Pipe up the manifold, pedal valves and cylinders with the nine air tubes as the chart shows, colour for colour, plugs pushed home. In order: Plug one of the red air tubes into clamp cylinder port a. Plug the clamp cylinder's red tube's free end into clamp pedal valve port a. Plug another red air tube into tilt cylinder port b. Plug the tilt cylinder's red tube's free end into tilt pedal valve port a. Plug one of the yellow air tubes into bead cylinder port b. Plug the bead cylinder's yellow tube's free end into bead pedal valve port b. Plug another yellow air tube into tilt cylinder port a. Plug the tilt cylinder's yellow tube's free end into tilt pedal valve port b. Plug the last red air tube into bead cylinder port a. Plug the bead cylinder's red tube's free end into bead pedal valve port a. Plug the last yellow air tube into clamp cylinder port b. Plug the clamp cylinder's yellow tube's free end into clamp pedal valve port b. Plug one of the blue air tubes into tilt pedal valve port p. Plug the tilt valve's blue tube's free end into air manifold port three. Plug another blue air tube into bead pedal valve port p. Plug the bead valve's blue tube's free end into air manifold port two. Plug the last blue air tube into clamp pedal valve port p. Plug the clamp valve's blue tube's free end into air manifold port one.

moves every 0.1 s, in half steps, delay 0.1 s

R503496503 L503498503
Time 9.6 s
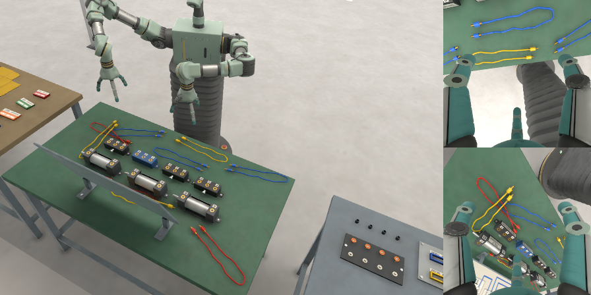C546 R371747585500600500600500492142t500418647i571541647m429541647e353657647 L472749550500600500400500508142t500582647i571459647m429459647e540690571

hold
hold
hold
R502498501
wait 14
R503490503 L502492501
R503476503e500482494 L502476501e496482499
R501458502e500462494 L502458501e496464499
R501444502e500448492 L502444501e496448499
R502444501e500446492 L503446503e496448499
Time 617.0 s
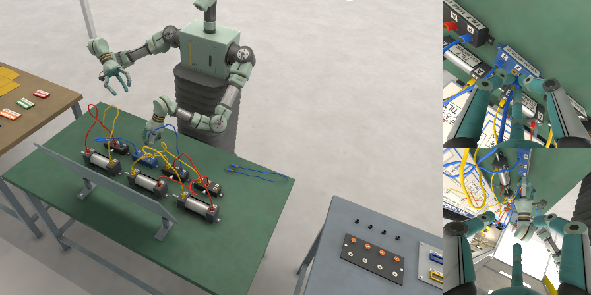C546 R392724560553561441575499566066t500451647i532518639m468518639e364739643 L422785524468591476570540559009t500510645i511494646m487493646e510755538

R456482522t500512491i491495496m510495496 L471510464499488496500
R478490512503504503500t500511488i492495499m508495499
Rt500512491i495497500m505497500
Rt500509495i497498500m503498500
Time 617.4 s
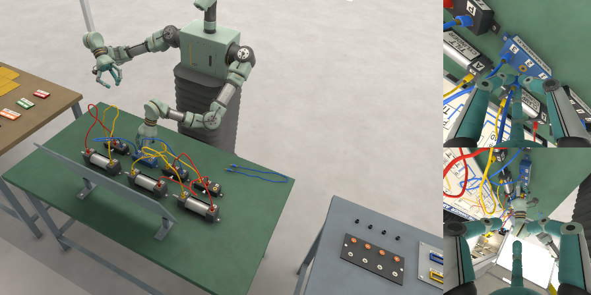C546 R384722563548564440578500563042t500464638i522513633m478513633e361733649 L417786518472592473567539564009t500510645i511494646m487493646e502751539

Rt500507498 L502498501499500502500t500481489i465514471
Rt500505500
Rt500505500
L504496501
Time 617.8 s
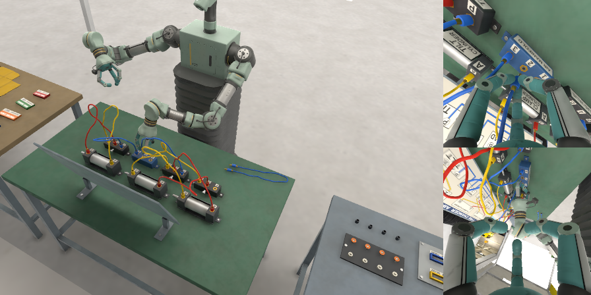C546 R384722563548564441578500563030t500475633i519511633m481511633e361733649 L417787518471592473566540564009t500511645i511494646m487493646e502751539

hold
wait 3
R508498500 L506496500
hold
hold
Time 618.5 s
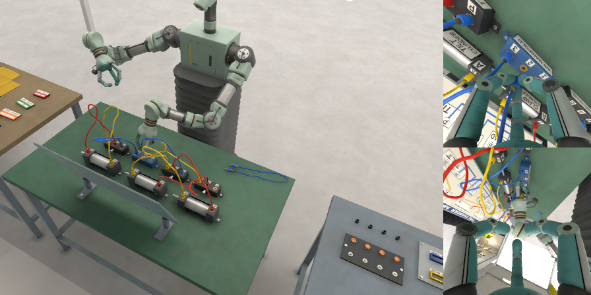C546 R384722563548564440578500563028t500478633i519511633m481511633e361733649 L417787518471592473566540564009t500511645i511494646m487493646e502752539

hold
hold
R504496501 L502512499501500498500
L501526498503500497500
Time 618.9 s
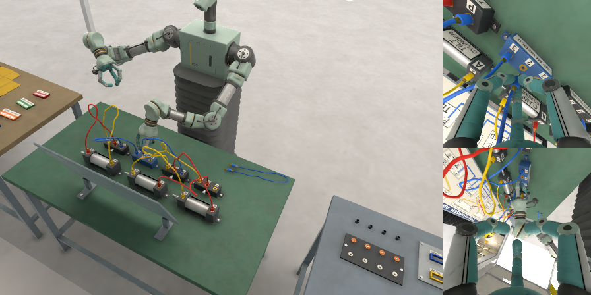C546 R384722563548564441578500563028t500478633i519511633m481511633e361733649 L418787517471592473566540564009t500511645i511494646m487493646e502752539

L499532498
L502526499
L502518501
L502514501
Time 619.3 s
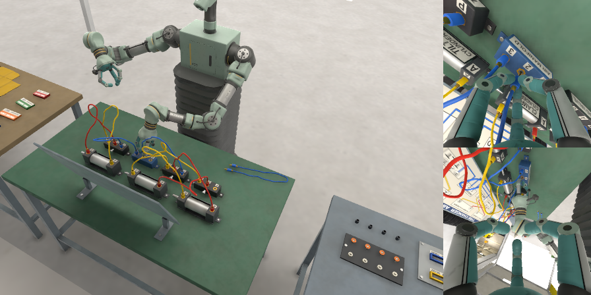C546 R384722563548564441578500563028t500478633i519511633m481511633e361733648 L417791517472593474567538564009t500511645i511494646m487493646e502752540

L502512501
L502510501
L504508501
hold
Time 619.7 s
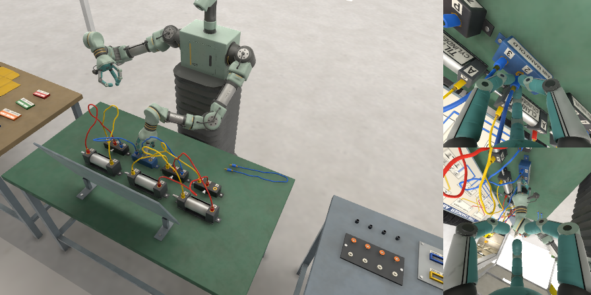C546 R384722563548564440578500563028t500478633i519511633m481511633e361733648 L417793517472592474567538564009t500510645i511493646m487493646e502753541

hold
hold
L504510501
L504518501
L505524503
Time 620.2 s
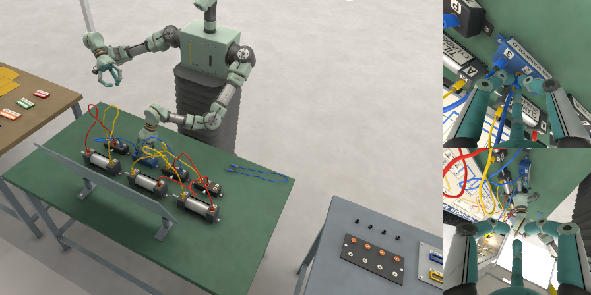C546 R384722563548564440578500563028t500478633i519511633m481511633e361733648 L417794517472592474567538564009t500510645i511493646m487493646e502753541

L505522503t500482490i464514471m536514472
L507526502
L507530502
L507532502501500498500
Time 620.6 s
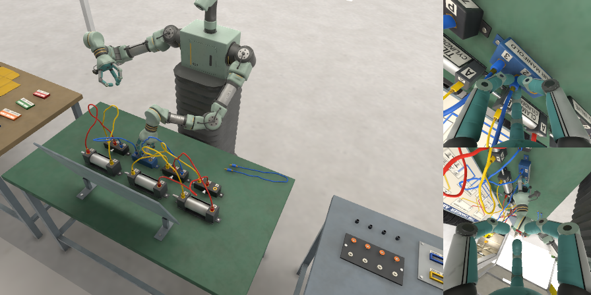C546 R385722563548564440578500563028t500478633i519511633m481511633e361733648 L417796517472592473566539564009t500509645i511492646m487492646e503754541

L507530502t500479485i468520472m532520473
hold
hold
hold
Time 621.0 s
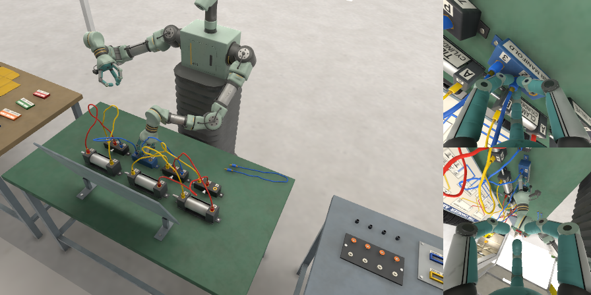C546 R385722564548564440578500563028t500478633i519511633m481511633e361733648 L418797518471592473566539564009t500507643i511492646m487491646e503755542

hold
L504512501t500485491i475516482m526516482
L504500501t500495497i490506495m510506495
L504496501t500501500i500500501m500500501
Lt500502500i501499500m499499500
Lt500503500i502499499m498499499
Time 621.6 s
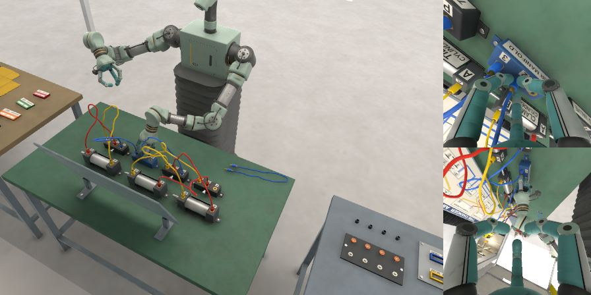C546 R384722563548564441578500563028t500478633i519511633m481511633e361733648 L418797518472592474567538564011t500508643i512491646m486491646e503755542

Lt500505500i503498499m497498499
Lt500517503i511494500m490494500
Lt500522504i511495500m490495500
Lt500524505m494498501
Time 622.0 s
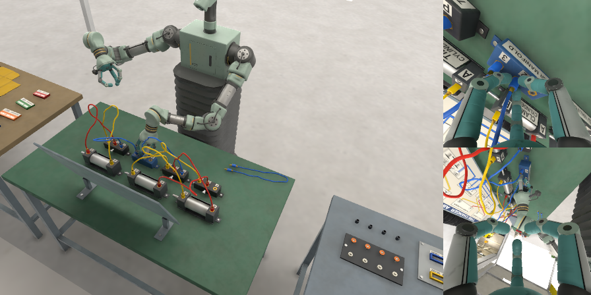C546 R384722563548564440578500563028t500478633i519511633m481511633e361733648 L418797518473593474567538564019t500512642i516489646m482488646e503755542

Lt500523505i509496501
Lt500522505i509495502
Lt500521505
Lt500521506i508494502
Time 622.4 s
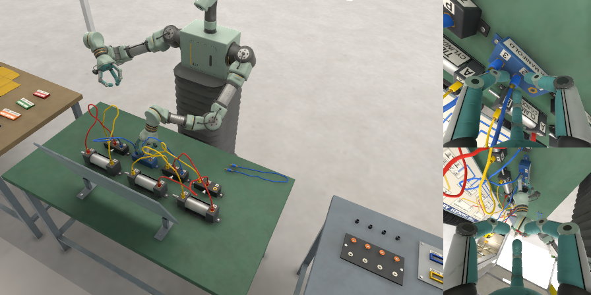C546 R385722563548564440578500563028t500478633i519511633m481511633e361733648 L418795517472592474567538564034t500522643i521489645m475486647e503754541

L504504507t500522506i508494502
L511484511t500522507i508494503
L521458523t500523507i508494503
L541432545i507494502
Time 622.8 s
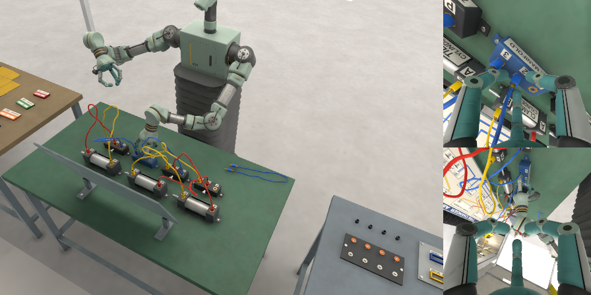C546 R385722563548564441578500563028t500478633i519511633m481511633e361733648 L418795517473593474567538564037t500525644i523488646m476486647e503754541

L561410564499500502500t500502501i502498500
L579398584497500503500t500486498i496502499e535500478
L587394598497500503500t500484497i494504499e539468452
L599390595499504502500t500488497i495503499e544424419
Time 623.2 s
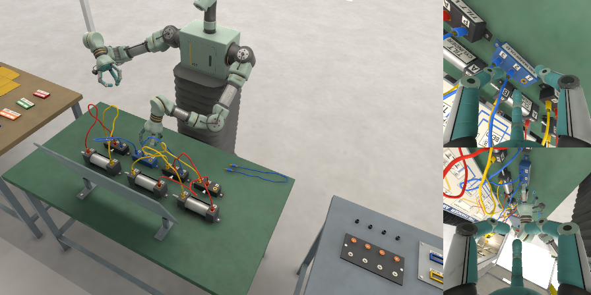C546 R384722563548564441578500563028t500478633i519511633m481511633e361733648 L425783526472592474567538564052t500540649i529483648m476486647e507755539

L609388578498510501500e554378394
L625396540502520499500e585378394
L642408502502528499500e617404414
L653418468504536499500e649444440
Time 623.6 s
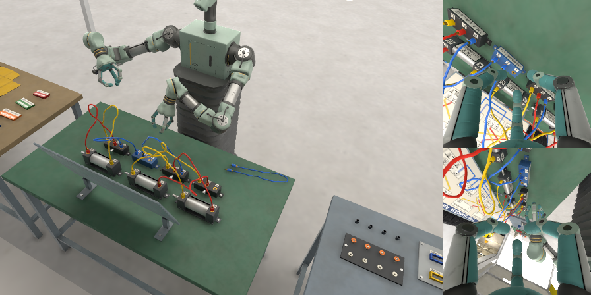C546 R384722563548564440578500563028t500478633i519511633m481511633e361733648 L438768538469591473567541561041t500528647i525486647m476486647e516741525

L655424447502542501500e668474464
L654428435501544504500e678490484
L653432429500546506500e679496502
L652432427500546506500e677496515
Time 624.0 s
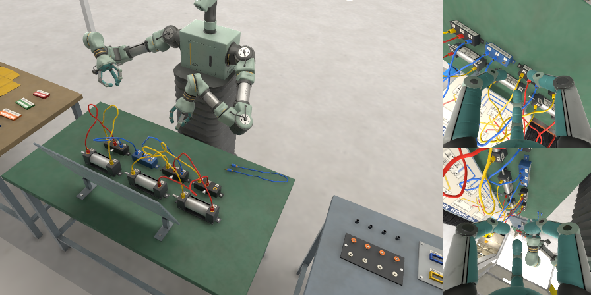C546 R385722563548564440578500563028t500478633i519511633m481511633e361733648 L464754532463591482579541546040t500528647i525486647m476486647e541735518

L652432427498544507500e668494528
L652432427496544509500e656490538
R502498501 L652432427496544509500e645488543
L652432427495544512500e629482545
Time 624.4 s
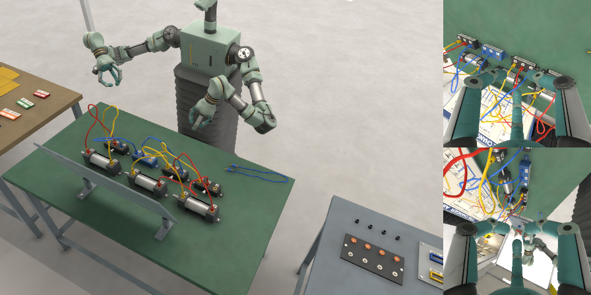C546 R385722563548564440578500563028t500478633i519511633m481511633e361733649 L484745523457590491585544528040t500528647i525486647m476486647e568734521

L650434427495542512500e612476544
L641438432495540512500
L626442438495536512500e582460535
L603452451494530510500e563458526
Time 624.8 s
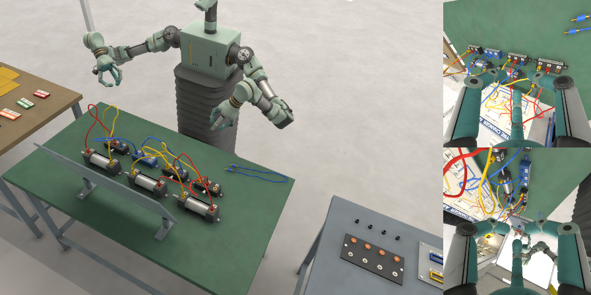C546 R385722563548564441578500563028t500478633i519511633m481511633e361733649 L510734510450586501586550504040t500528647i525486647m476486647e588730529

L577464464496522507500e549460520
L546478479497514505500e528474511
hold
L508494498498502501500
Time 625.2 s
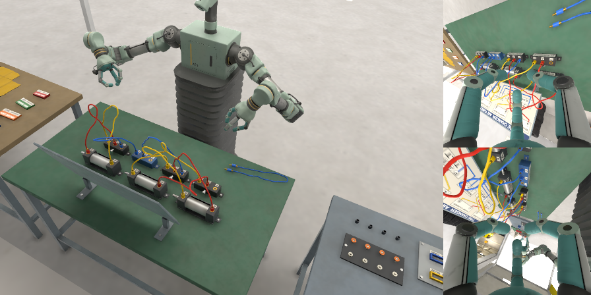C546 R385722563548564441578500563028t500478633i519511633m481511633e361733648 L523728503446584506584554492040t500528647i525486647m476486647e597724533

hold
hold
hold
hold
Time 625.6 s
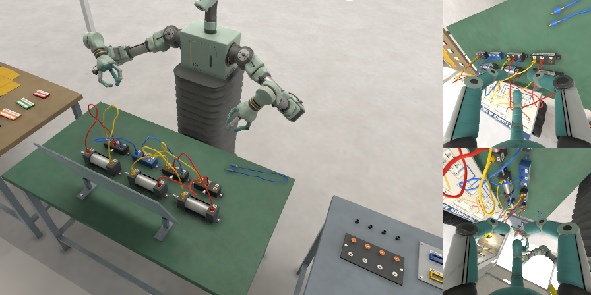C546 R385722563548564441578500563028t500478633i519511633m481511633e361733648 L525727502446584506583555490040t500528647i525486647m476486647e598723533

hold
L501500504
hold
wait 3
B499504500
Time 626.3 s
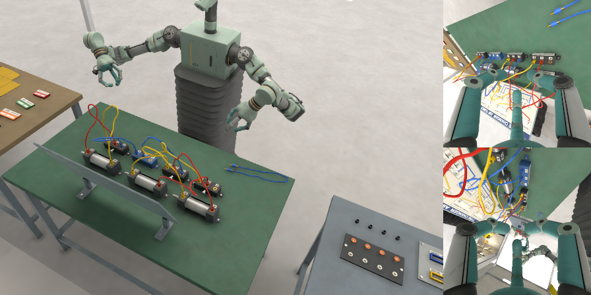C546 R385722563548564441578500563028t500478633i519511633m481511633e361733648 L525728503446584506583555490040t500528647i525486647m476486647e598724533

B498511500
L504498501 B497518500
B497526500
B495534501
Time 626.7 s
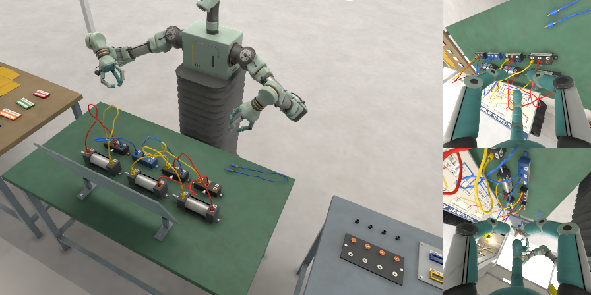C546 R389722562548564440578500563028t500478633i519511633m481511633e365733647 L529727501446584506583554490040t500528647i525486647m476486647e602724532

B494540501
B493546501
B492552501
B491556501
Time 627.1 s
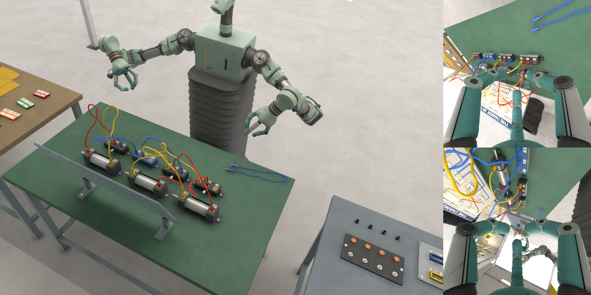C546 R407722555548564441578500563028t500478633i519511633m481511633e381733641 L548727495446584506583554490040t500528647i525486647m476486647e618724527

B491560501
B491563501
B490566501
B490567501
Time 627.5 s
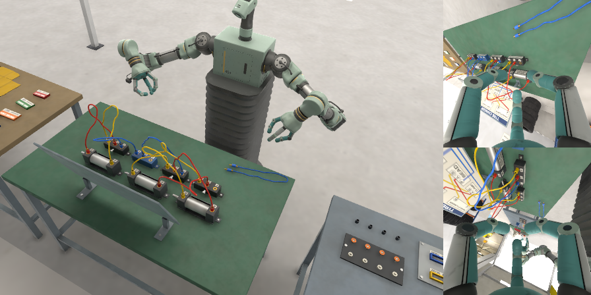C546 R433722547549564441577500563028t500478633i519511633m481511633e405733633 L573727487446584506583555491040t500528647i525486647m476486647e643724519

B490568501
B490567501
B490566501
B491563501
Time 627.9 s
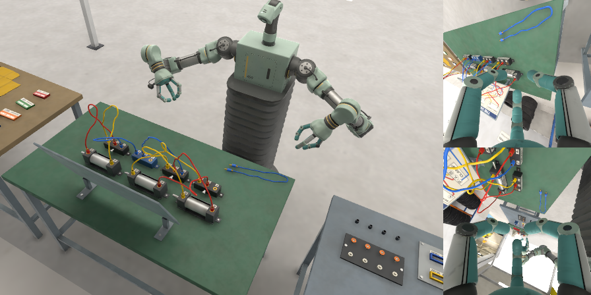C546 R458722539549564441577500563028t500478633i519511633m481511633e433733624 L598728479446584506583555491040t500528647i525486647m476486647e671724511

B491560501
B491556501
B492551501
B493546501
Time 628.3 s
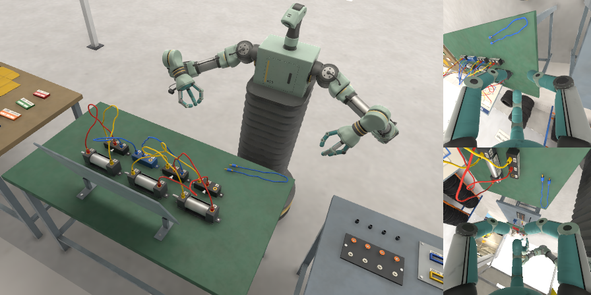C546 R483722530549565441577500564028t500478633i519511633m481511633e458733616 L624728471446584506583555491040t500528647i525486647m476486647e697724503

B494540500
B495533500
B497525500
B498518501
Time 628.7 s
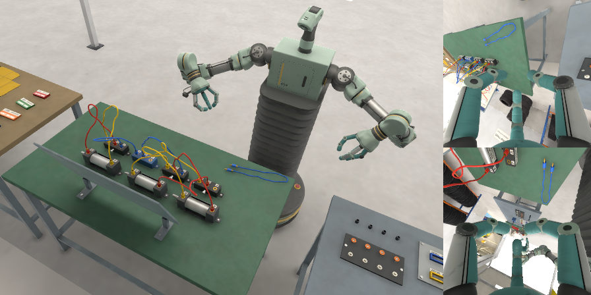C546 R502722524549565441577500564028t500478633i519511633m481511633e475733610 L643728466445584506583555491040t500528647i525486647m476486647e713724498

B498510500
hold
hold
hold
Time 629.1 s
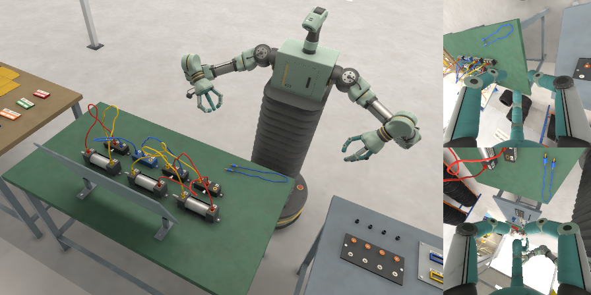C546 R505722523549565441577500564028t500478633i519511633m481511633e480733609 L646728464445584506583555491040t500528647i525486647m476486647e718724496

hold
hold
R513500496496492509500
R521506494493482521500
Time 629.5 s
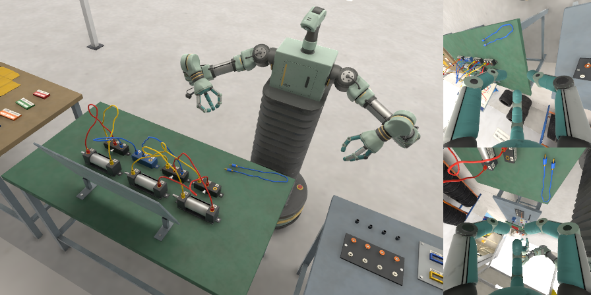C546 R505722523549564441577500564028t500478633i519511633m481511633e480733609 L646727465446584506583555491040t500528647i525486647m476486647e718724496

R531512491486470533500
R538516487483460542500
R545520483480452549500
R551522482479446553500
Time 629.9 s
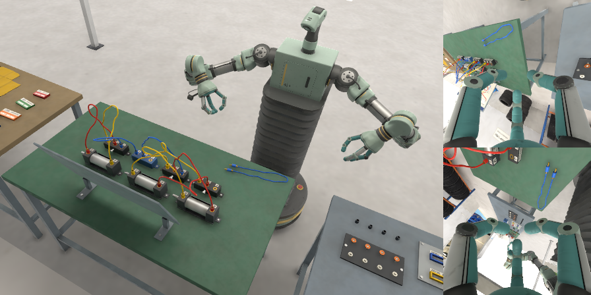C546 R509725522546569444564517575028t500478633i519511633m481511633e480731607 L646727465446584506583555491040t500528647i525486647m476486647e719724496

R553522481480442555500
R555522481480438555500
R555522481482436555500
R555524481481436553500
